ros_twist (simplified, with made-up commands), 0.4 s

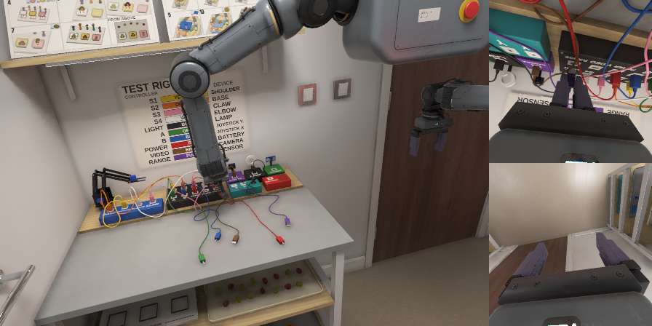R 175 -261 961, 0 0 -100, 0 100 0, 94. L 374 523 889, 79 2 -62, -3 100 -1, 15. Base. Camera -687 553 1431, 90 -13 -41, -19 -98 -10

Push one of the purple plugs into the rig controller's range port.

right_twist: {linear: {x: 0.000, y: 0.000, z: 0.000}, angular: {x: 0.00, y: 0.00, z: 0.00}}
right_gripper: {position: 0.094}
left_twist: {linear: {x: -0.004, y: 0.002, z: -0.003}, angular: {x: 0.00, y: 0.00, z: 0.00}}
left_gripper: {position: 0.000}
cmd_vel: {linear: {x: 0.000, y: 0.000}, angular: {z: 0.000}}
